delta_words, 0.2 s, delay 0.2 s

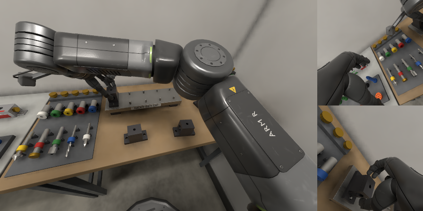R -169 273 330, 40 91 11, -24 -1 97, 56, tips 15 11 125, 24 82 125, 6 82 126, -10 40 65, -22 39 59. L -376 147 78, 0 100 0, 25 0 -97, 96, tips 15 12 123, 21 -106 124, 4 -106 125, -13 -107 122, -28 -104 102. Base. Head -15 31. Camera 359, 5 72 69, 100 -7 0

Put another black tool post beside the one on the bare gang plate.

R right 2 up 21 near 2 open 1t500500500i500500500m500501500r500500500l500500500 L right 0 B500500500
